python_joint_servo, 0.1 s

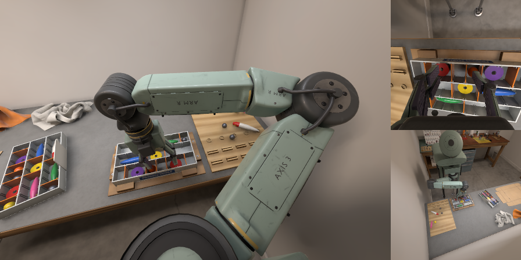R joints 64 111 -67 138 -61 97 77, 506 24 858, 0 -16 -99, 0 99 -16, 70. Torso joints 531. Base. Head -14 46. Camera 234 -20 1261, 67 -17 -72, -24 -97 0
arm.servo_j([1.121, 1.946, -1.173, 2.406, -1.065, 1.696, 1.349])
arm.gripper.move(0.070)
torso.move(0.531)
base.move(0.000, 0.000, 0.000)
head.move(-0.245, 0.803)

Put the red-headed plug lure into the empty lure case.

arm.servo_j([1.140, 1.927, -1.136, 2.402, -1.039, 1.690, 1.340])
head.move(-0.244, 0.803)
